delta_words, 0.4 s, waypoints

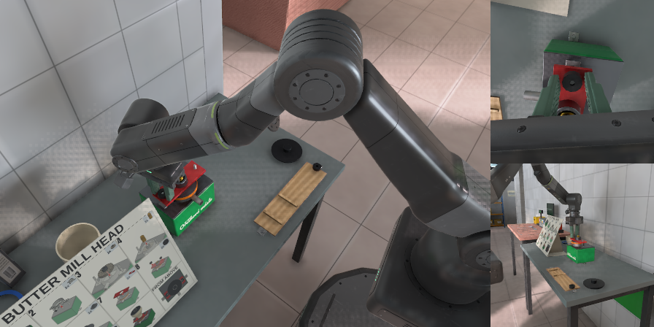R -171 723 488, 0 100 0, -90 0 44, 30. Base. Camera 868, 2 78 62, 100 -3 0

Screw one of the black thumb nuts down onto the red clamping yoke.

R near 1 ccw 1 close 11 B500500500
